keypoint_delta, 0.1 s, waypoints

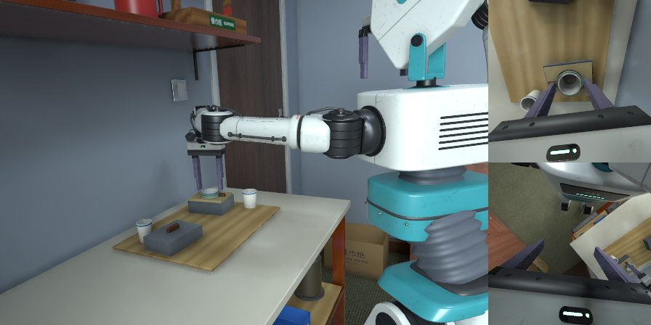R 430 -9 1072, 0 100 0, -97 0 -24, 128. L -147 348 1177, 0 100 0, -94 0 35, 73. Base. Camera 1246, -1 22 98, 100 7 0

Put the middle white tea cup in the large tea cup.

R500501500 L558478501505500498497500503 B500500500
